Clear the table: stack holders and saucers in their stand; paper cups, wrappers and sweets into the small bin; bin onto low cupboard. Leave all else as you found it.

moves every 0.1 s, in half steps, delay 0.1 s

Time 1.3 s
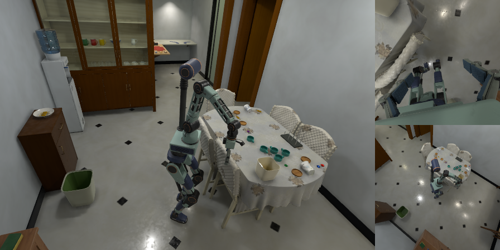C533 R587747524500600500477500403138e533636579

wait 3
Re492500493
hold
Re491500491
hold
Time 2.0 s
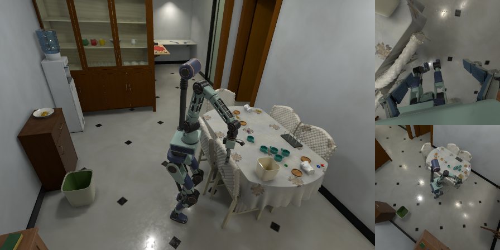C533 R587747524500600500477500403138e532636578

Re492500493
hold
Re490500492
hold
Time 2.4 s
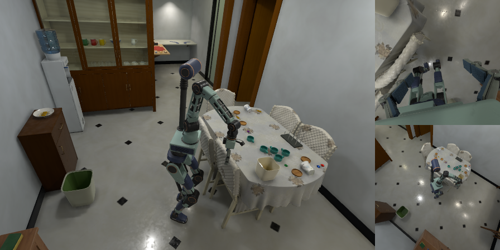C533 R587747524500600500477500403138e531636577

Re489502490
hold
Re487500486
Re483500483
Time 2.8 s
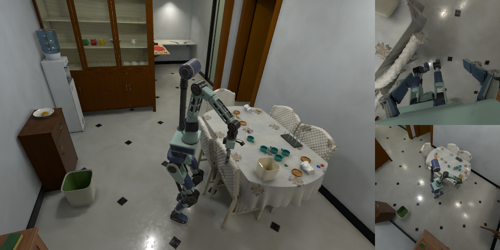C533 R587747524500600500477500403138e529636575

Re483502483
Re483504483
R500498500e480504481
R500498500e477504475
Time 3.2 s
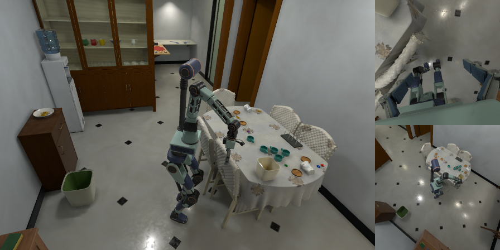C533 R587747524500600500477500403138e526637571

Re475506470
Re471510465
Re466514461
Re464516455
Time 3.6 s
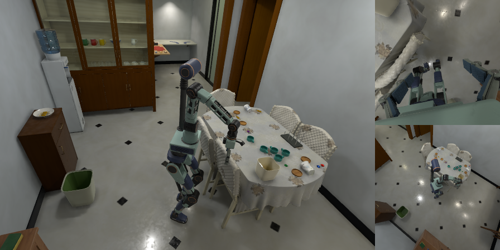C533 R587747524499600500477500403138e520638565

Re463520449
Re461526445
R500500500e461530443
Re461534441
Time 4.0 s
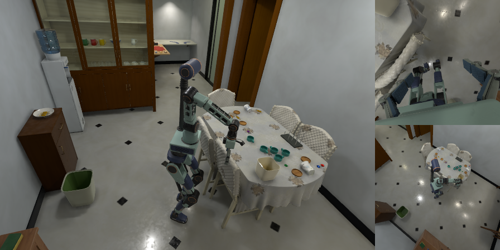C533 R587747524499600500477500403138e513643554

R500500500502500499500e465538439
Re457554421
Re464558426
R500490500e476544447
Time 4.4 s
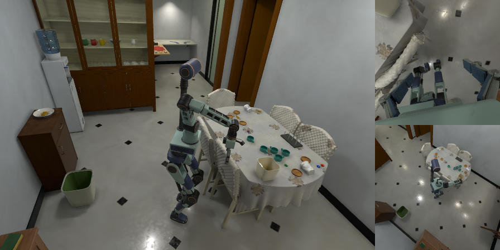C533 R587747524500600500477500403138e505651541

R501458502e483518482
R503424503500500500500e490494511
R513400518499498498500e498482525
R527400540498494496500e510478526
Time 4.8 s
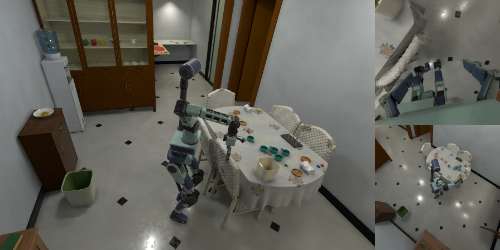C533 R588738524500600500477500403138e501656536

R548428570499488494500
R565462593498484492500
R575492604499482489500
R576508608499482489500
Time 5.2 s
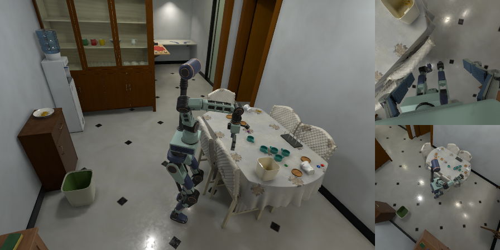C533 R597723538505600499485500401138e505651541

R573514605501482488500
R574516607500482487500
R568512609502482486500
R562508615502480486500
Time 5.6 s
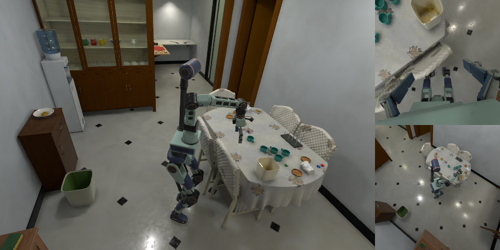C533 R613725561513599499498499400138e517647545

R552504617502480486500
R546502622503480483500
R540500625503480483500
R534496625504478485500
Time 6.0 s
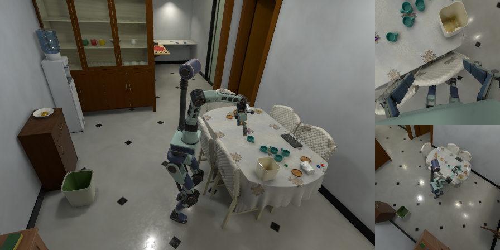C533 R625726590525597503514499401138e530642555

R527492629506478484500
R521490627506478484500
R516488629506478484500
R514486630507478486500e527492538
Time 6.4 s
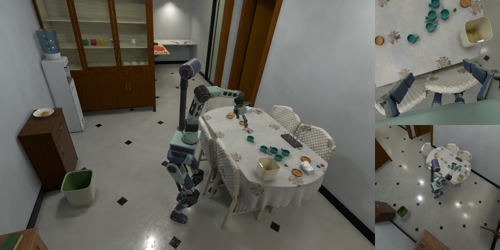C533 R630725614533594509528499404138e534640562

R510484630508476485500e525492539
R505484625508478485500e518492544
R501486607508482488500
R501488588507484490500
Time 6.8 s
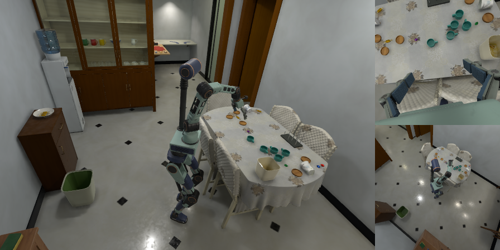C533 R632721641540590519543500410138e539638573

R502490561506488493500
R500494538504492494500
R499498518
R501500506
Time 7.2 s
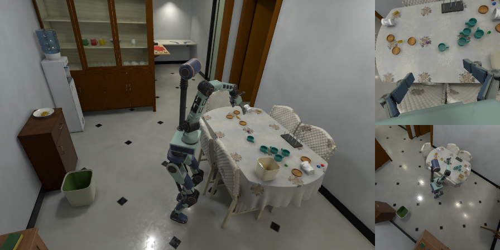C533 R631719656543587525551500414138e541637578

hold
hold
hold
R520526506501494502496
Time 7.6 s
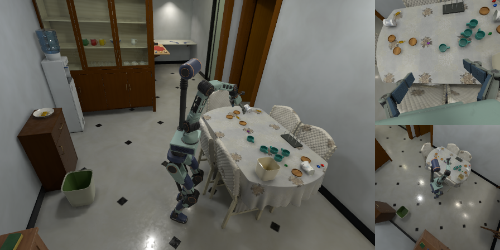C533 R631719657543587525551500414138e541637579

R543554511499488503489e574522492
R561578518499482503500e609540483
R571594520499478503491e625556484
R574602523499476503500e628570491
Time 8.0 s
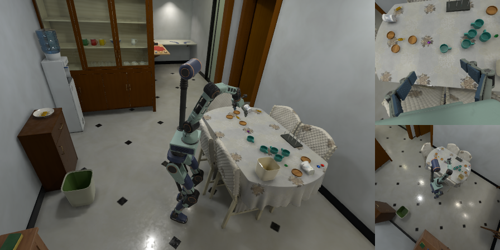C533 R639729659540587528558500419127e555642577

R577606524498476501492e620580497
R576602522498478501500e609586502
R575602520498478501492e604594505
R577602519498476501500
